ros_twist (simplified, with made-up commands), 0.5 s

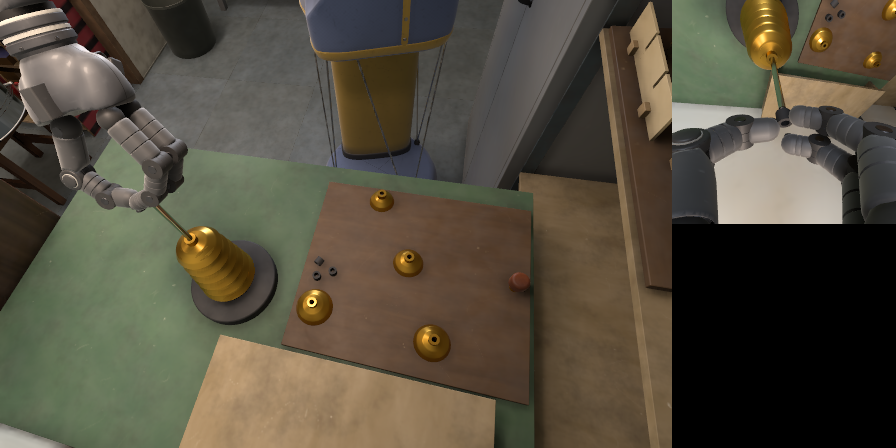R 793 -366 1265, 47 14 -87, 5 98 19, 5, tips 0 -16 159, 15 14 161, -15 8 159. Base. Camera 1039 -103 1624, -47 -7 -88, 5 99 -10

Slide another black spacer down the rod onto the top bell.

twist: {linear: {x: -0.001, y: 0.001, z: -0.016}, angular: {x: 0.00, y: 0.00, z: 0.00}}
gripper: {position: 0.000}
thumb: {thumb_x: 0.000, thumb_y: 0.000, thumb_z: 0.000}
index: {index_x: 0.000, index_y: 0.000, index_z: 0.000}
middle: {middle_x: 0.000, middle_y: 0.000, middle_z: 0.000}
cmd_vel: {linear: {x: 0.000, y: 0.000}, angular: {z: 0.000}}
